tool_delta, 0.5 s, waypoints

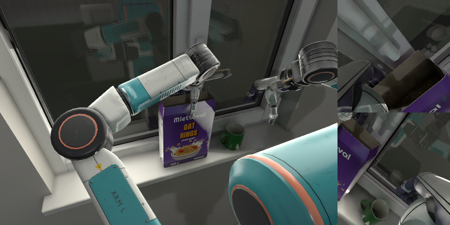R 283 374 516, 0 100 0, -32 0 95, 93, tips 15 -10 122, 21 103 119, 4 105 123, -13 105 119, -28 101 98. L 63 400 565, 1 100 -8, 30 -7 -95, 64, tips 15 -9 123, 21 -89 123, 4 -86 123, -12 -86 119, -28 -100 99. Camera 661, 0 60 80, 100 0 0

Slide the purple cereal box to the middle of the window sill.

R500499500 L501501503500500499485t500471494i500506501m500511499r500505500l500500500
